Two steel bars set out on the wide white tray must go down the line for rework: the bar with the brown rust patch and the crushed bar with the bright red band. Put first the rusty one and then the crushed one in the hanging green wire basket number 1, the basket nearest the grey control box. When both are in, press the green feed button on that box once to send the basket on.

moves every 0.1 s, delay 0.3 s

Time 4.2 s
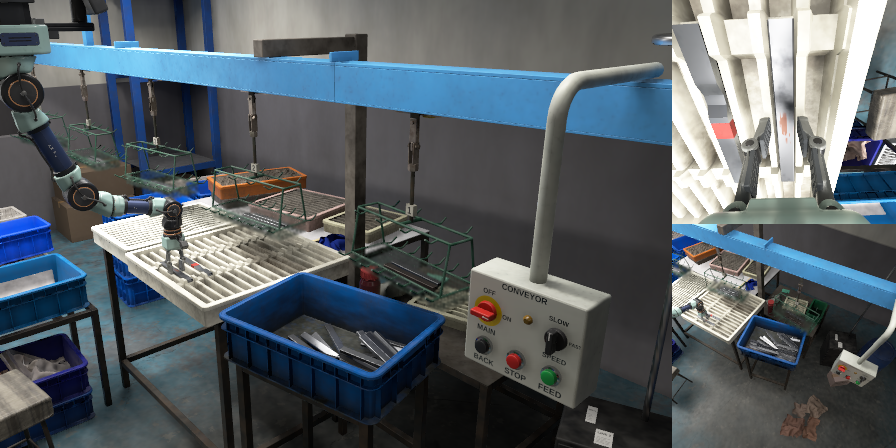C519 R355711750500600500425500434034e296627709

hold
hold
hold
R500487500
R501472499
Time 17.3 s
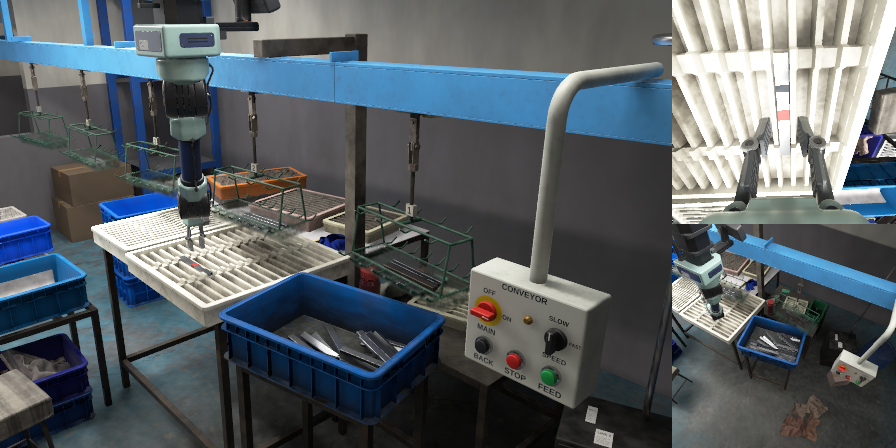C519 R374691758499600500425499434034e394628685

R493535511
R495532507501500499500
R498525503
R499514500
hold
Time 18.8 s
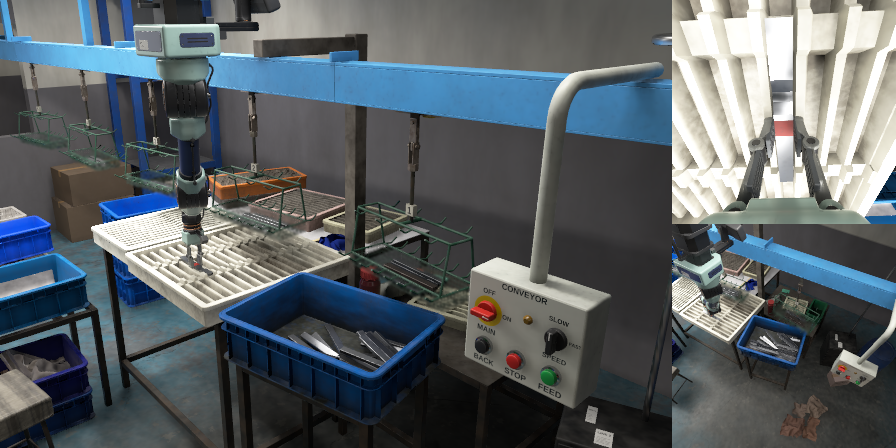C519 R370711763500600500425500434022e390623696

R501470500
R508459494501500499500
R517457486501500498500
R529465476501501497500
R538478470502501496500
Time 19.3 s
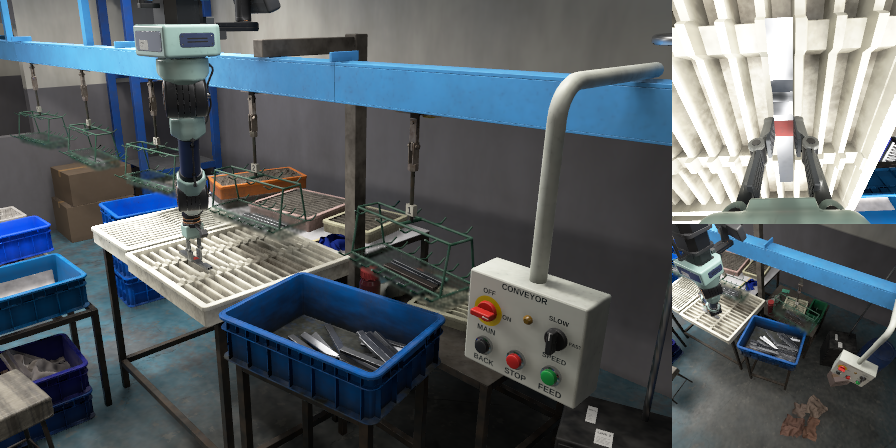C519 R370703763500600501425500434022e391625693

R543487464503501495500
R544490463503501495500
R544490463502501495500
R544490464502502494500
R545489463503502494500
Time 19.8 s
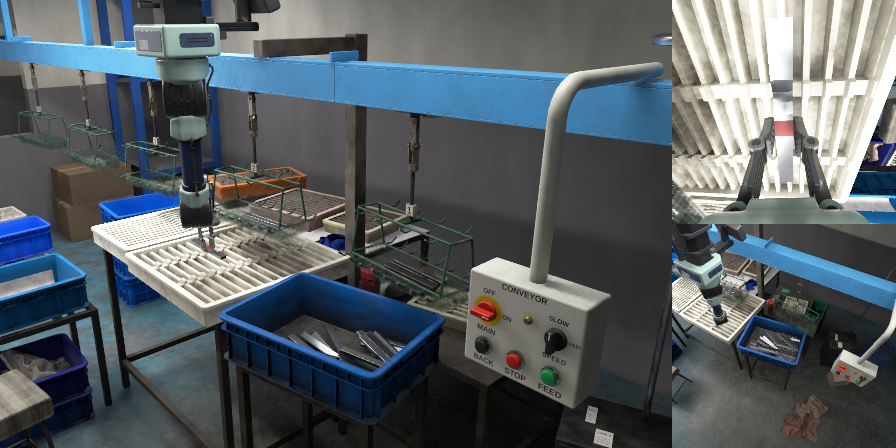C519 R388689749506600506424508435022e398631673

R544489463503501495500
R544489464503501495500
R545490463503501494500
R544490464503501494500
R545489463503502494500
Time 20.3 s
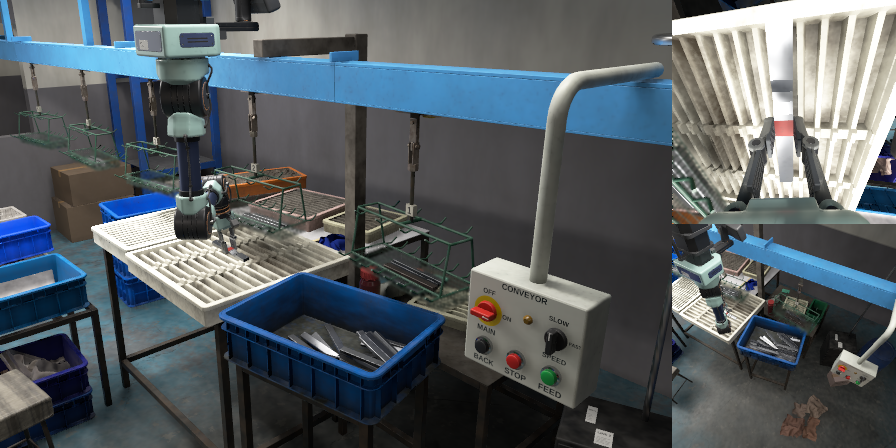C519 R412683730513598511424517437022e401632650

R543489464503502494500
R544489463503501494500
R544489464503501494500
R544489464503502494500
R544489463503502494500
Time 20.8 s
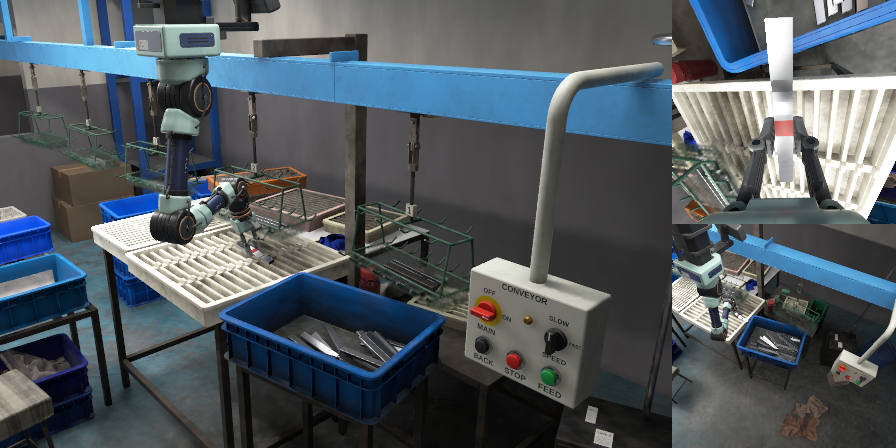C519 R435677711522596517425528440022e391629633

R544489463502502494500
R545489463502502494500
R545488463503502495500
R544489463502502495500
R544489464502501495500
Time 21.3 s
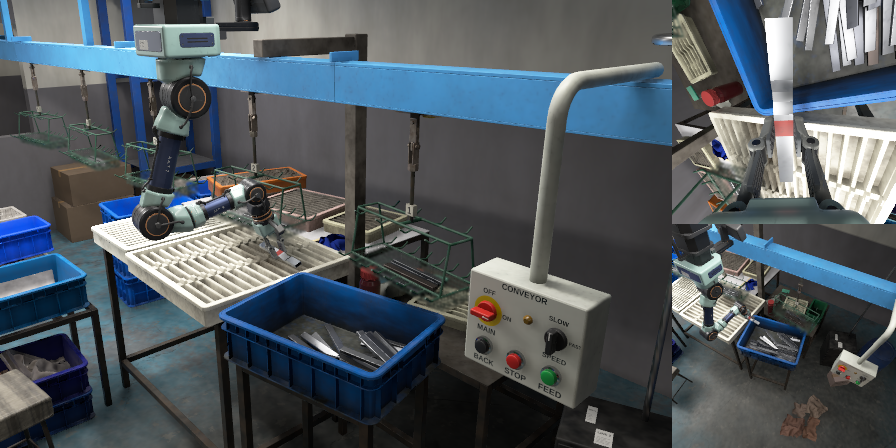C519 R459672692530593523426538444022e375627641

R544489464502501495500
R545488463503502495500
R544488462503502495500
R545488462503502495500
R545489463502501495500
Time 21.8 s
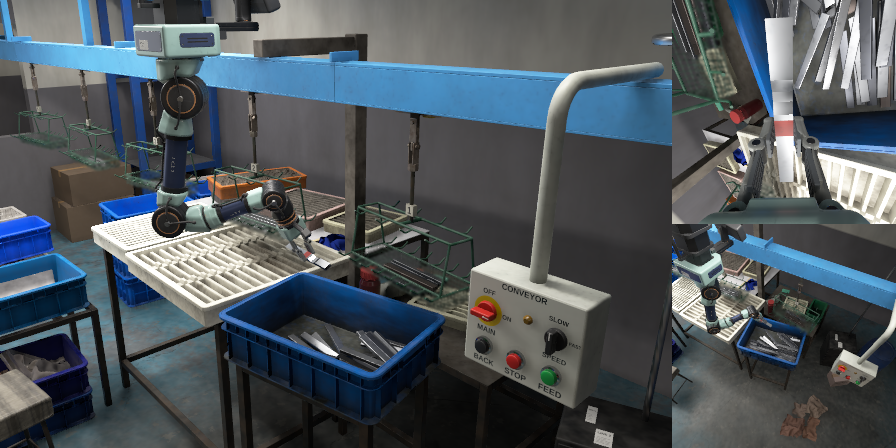C519 R482666674538588528429547448022e384631657

R544489464502501495500
R543488464503502495500
R541489466503502495500
R534491471502501496500
R525493479501501497500
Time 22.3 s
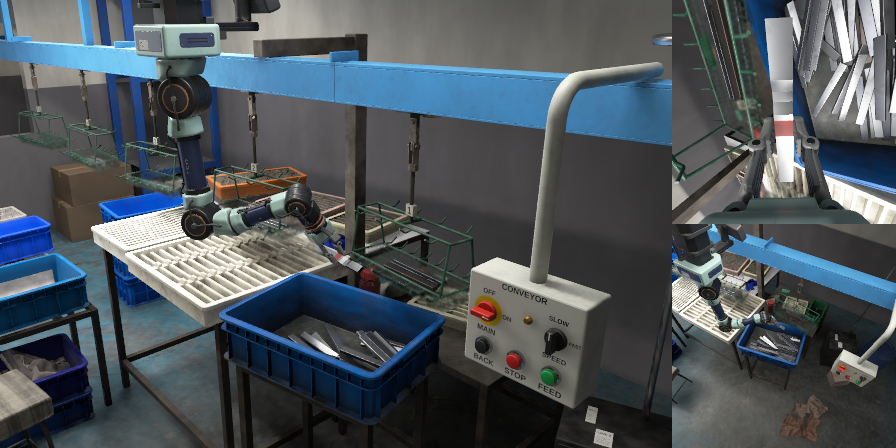C519 R506660655546583533432556452022e406633656

R514496488
hold
hold
hold
R500499500
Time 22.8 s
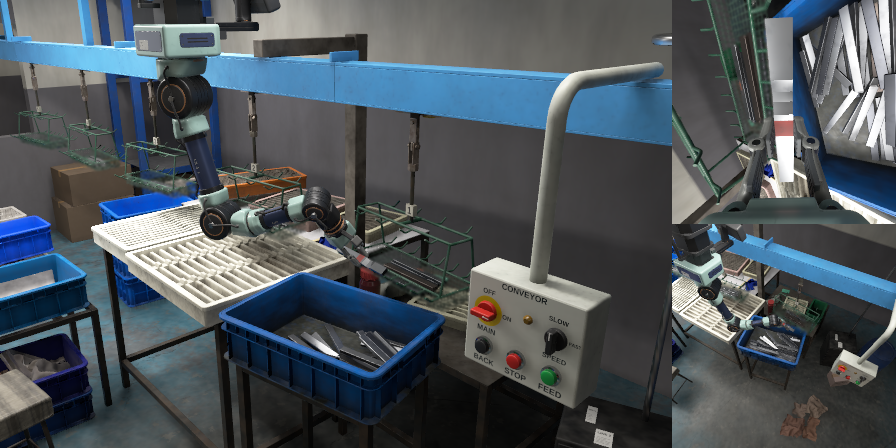C519 R520657643550579534435561455022e421630650

hold
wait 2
R510501507
R521503514
R532504520
R537505523
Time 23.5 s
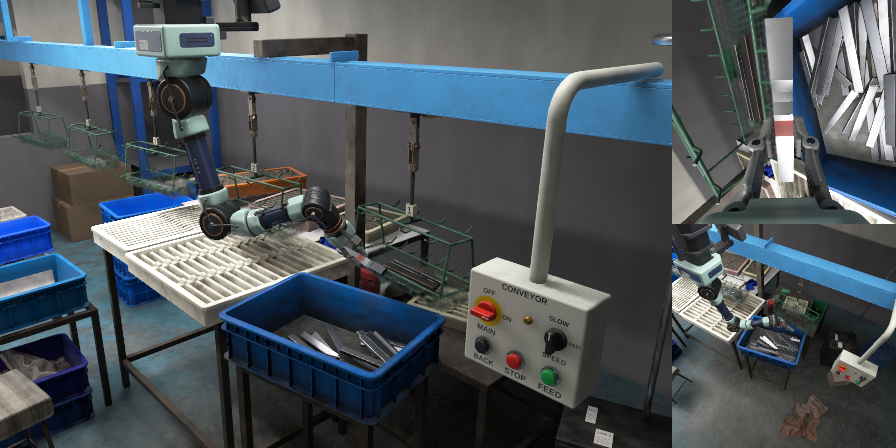C519 R520656643551579534435561455022e421630650

R540506525
R540507526500500500500
R537511524
R533515522
R527520518
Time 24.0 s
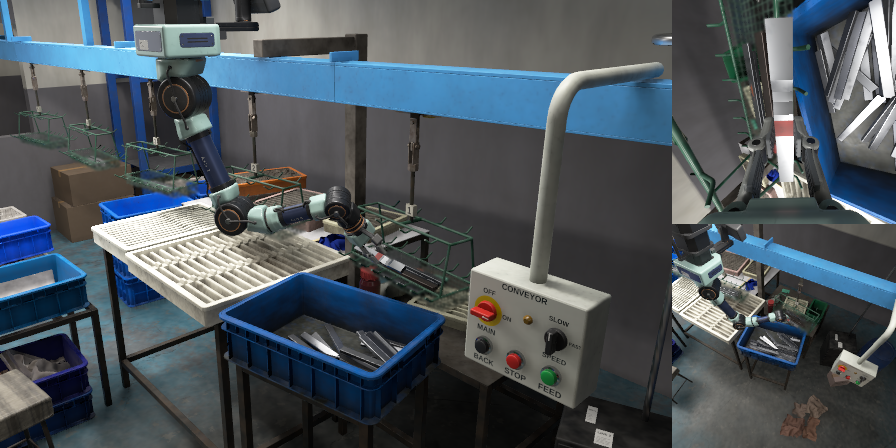C519 R536659654550579534434561455022e433626650

R524523516
R519522513
R514518510500501500512
R508511506
R503503502500500500500
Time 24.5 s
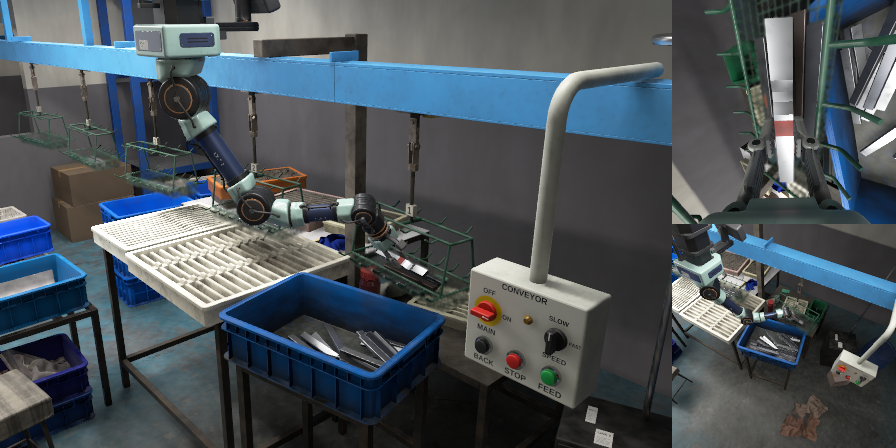C519 R553669665550580534434561455022e448619653

hold
hold
hold
hold
hold
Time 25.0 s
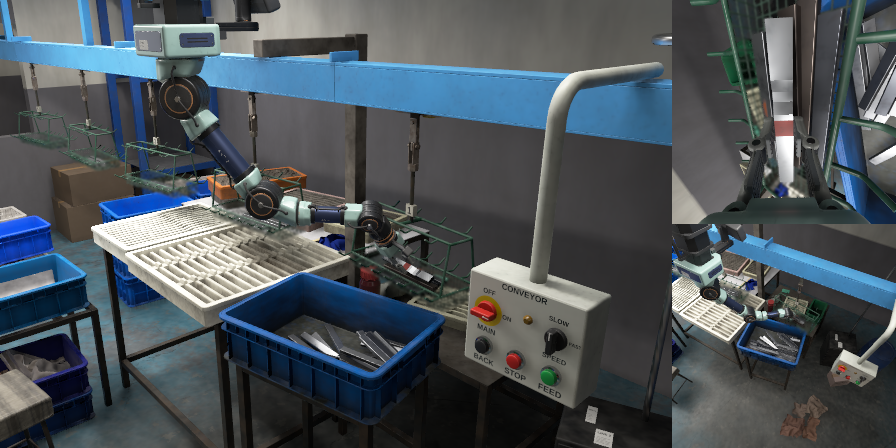C519 R557674668550580534434560455022e452616654

hold
hold
R493490495
R486479490
R479474486
R475471484
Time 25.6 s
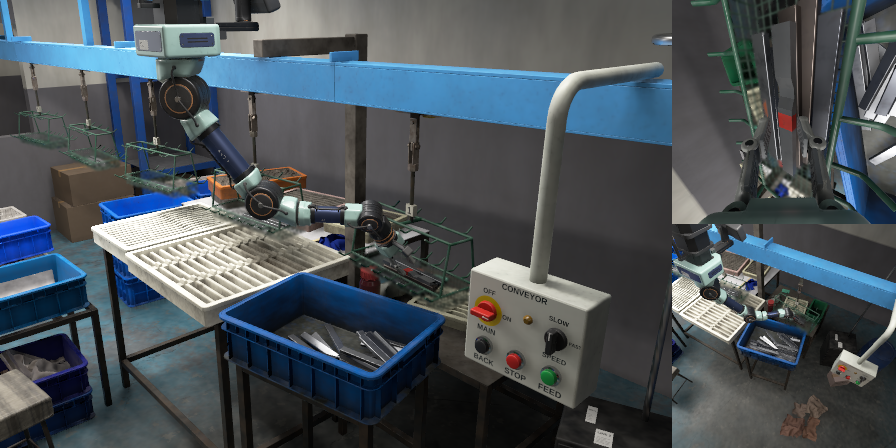C519 R557674668550580534434560455034e452617654

R468475479
R464482476
R459488473
R457493471501500500466
R458495468503501500500
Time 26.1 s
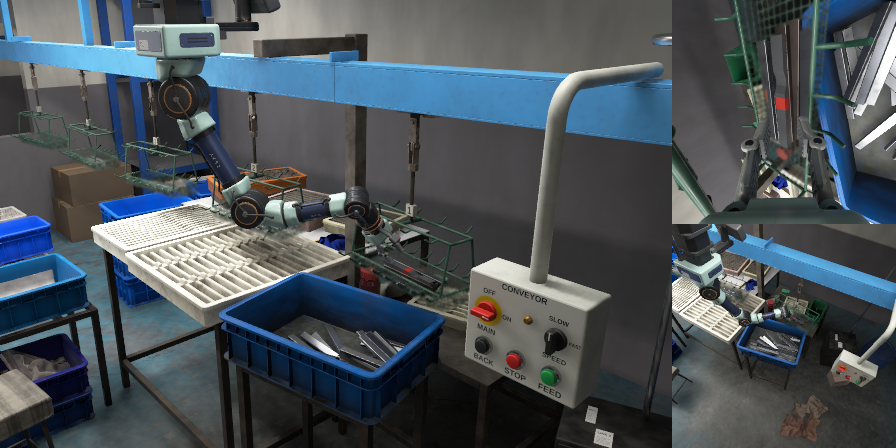C519 R545660660550580534434561455034e441623651

R461494466506501499500
R470493465511502497500
R477494465514504496500
R486494468516505495500
R492494471517505495500
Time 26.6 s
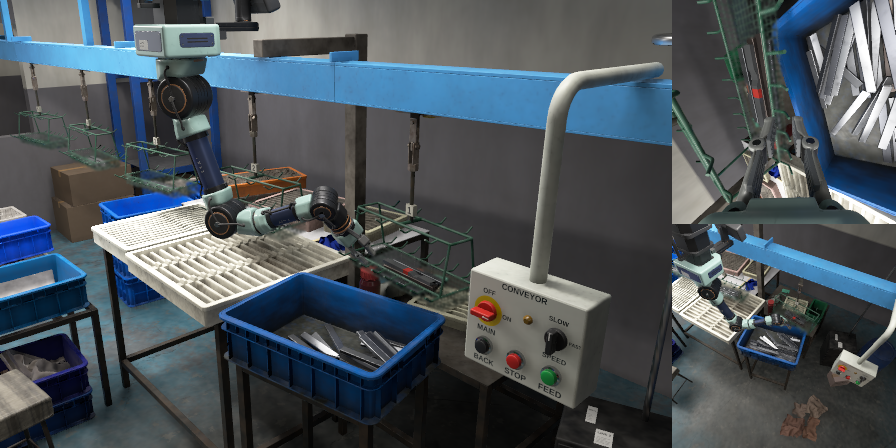C519 R524655644552577537434563459015e424629649

R495494473517504495500
R495494473517504495500
R495494473516505495500
R495494472517505495500
R495494473516505495500
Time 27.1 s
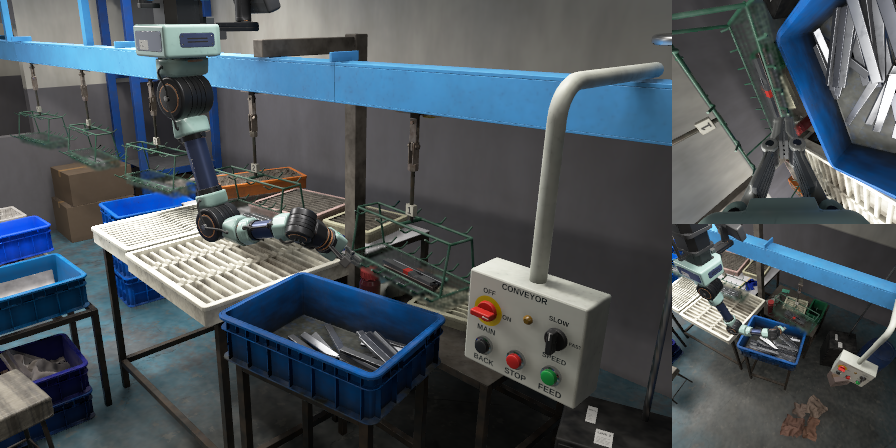C519 R516652627561559553438577485000e421629642

R495493473516505495500
R495494473517505495500
R496494473517505495500
R495493473516505495500
R495494475515505496500
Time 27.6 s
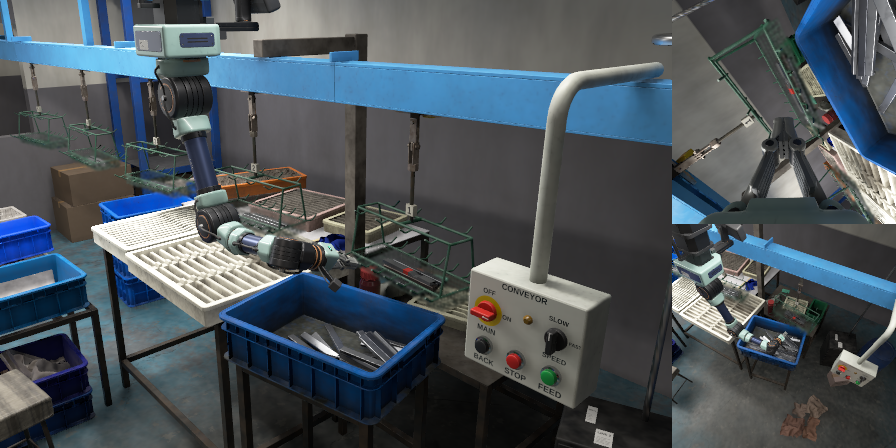C519 R514648612571535562445582516000e422627634

R496495478513504496500
R498496483510503497500
R499498492505502499500
hold
hold
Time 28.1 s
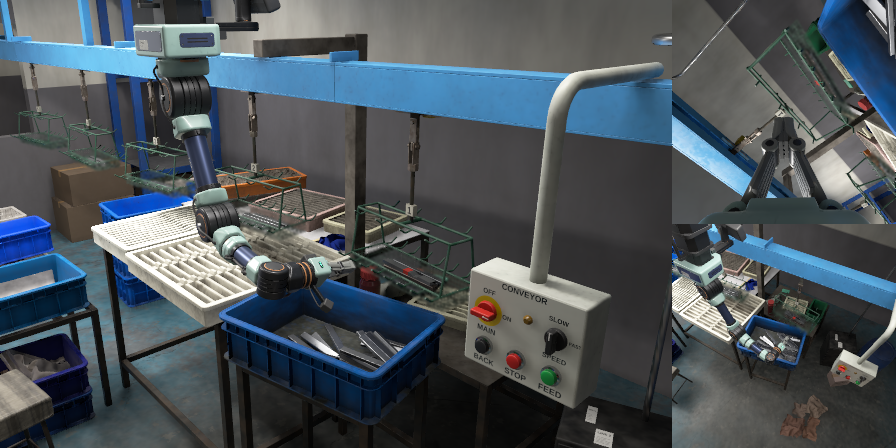C519 R511645598578511562455578543000e424623624

hold
R500500500
B499497500
B496491500
B494483500
B492476500
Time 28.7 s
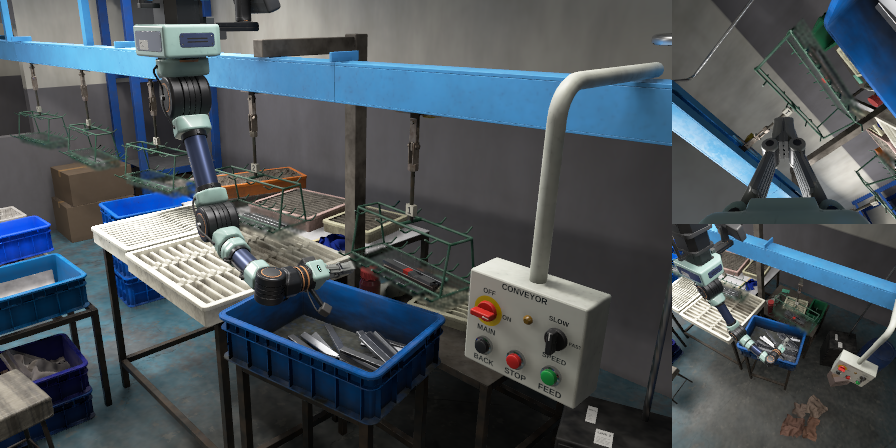C519 R511645596579507561456576548000e424623623

B490469500
R500500499 B487463500
B485457500
B483452500
B482447500
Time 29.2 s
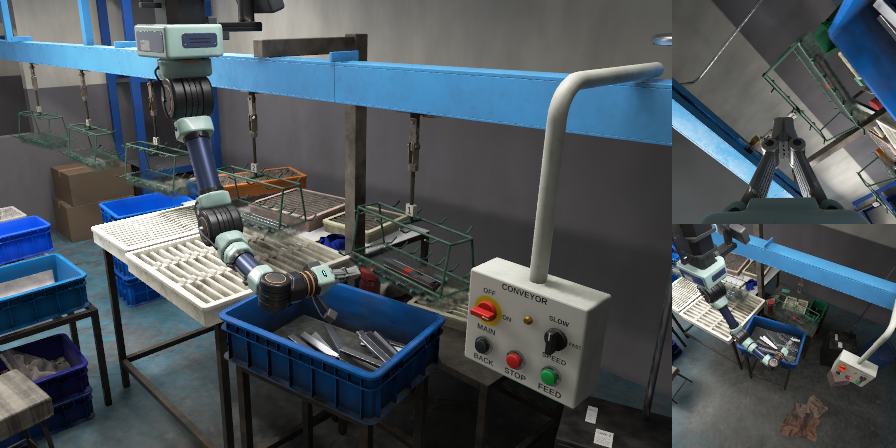C519 R515645587579507561456576548000e428623613

B481443500
B479438501
B478436501
B477434500
B476432500
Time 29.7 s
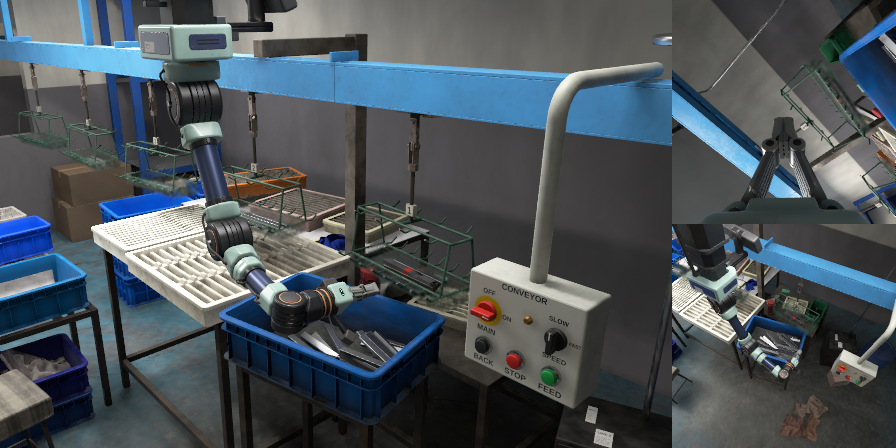C519 R526645561579507561456576548000e439623587

B476430500
B477430500
B477433500
B477434500
B478436500
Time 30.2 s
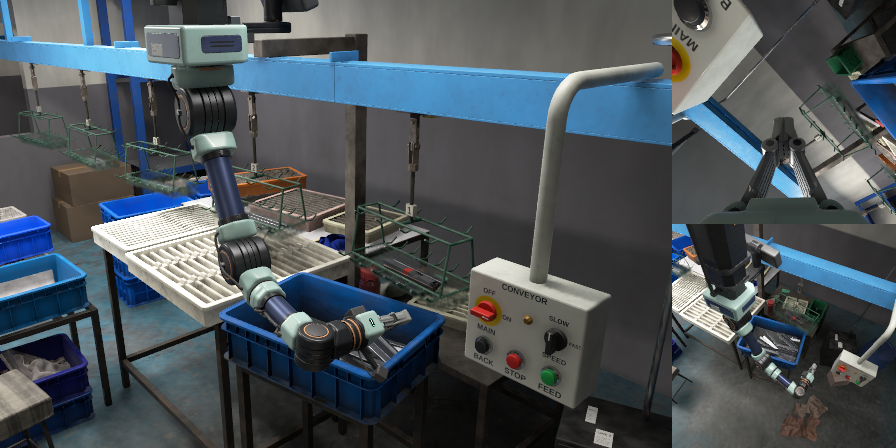C519 R541645525579507561456576548000e454623552

B479438501
B480442501
B481445500
B483451500
B485456500
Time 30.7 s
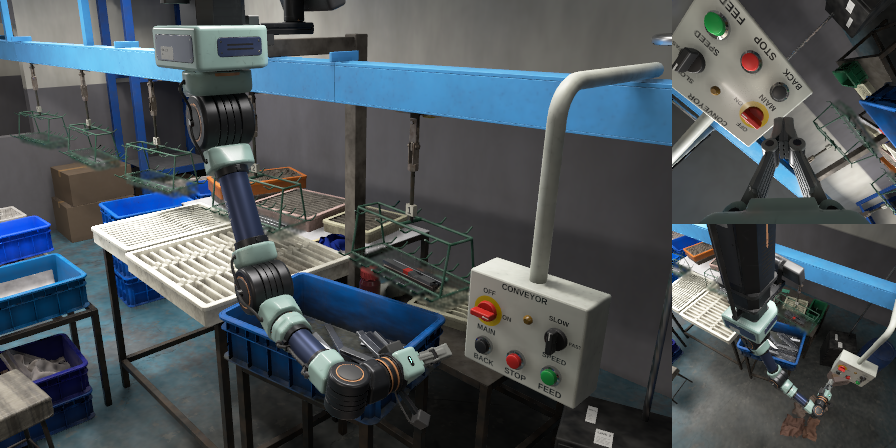C519 R555645491579507561456576547000e468622518

B487461500
B489467500
B491474500
B493481500
B496488500
